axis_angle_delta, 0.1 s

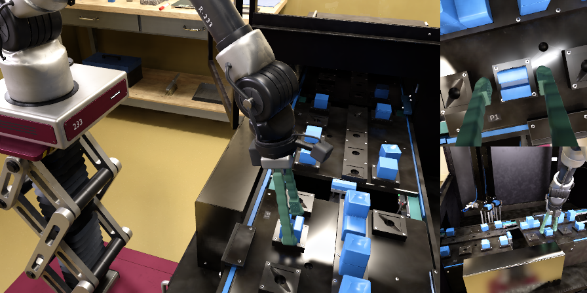R 687 -153 215, 26 -1 -97, -1 -100 1, 62. Camera 714 -659 706, -26 79 -55, 95 31 0

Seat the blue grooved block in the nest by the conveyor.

position: 0.1 0.1 -0.3; rotation: 0.14 -0.94 -0.30 0.1; gripper: 5.3
